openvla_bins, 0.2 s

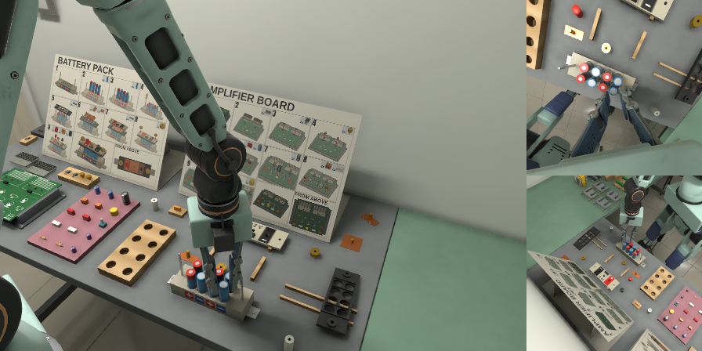R -72 191 722, -2 81 59, 97 -12 20, 22. Base. Camera 675, 2 -80 -59

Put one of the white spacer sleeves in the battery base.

120 116 134 128 127 127 52 128 128 128
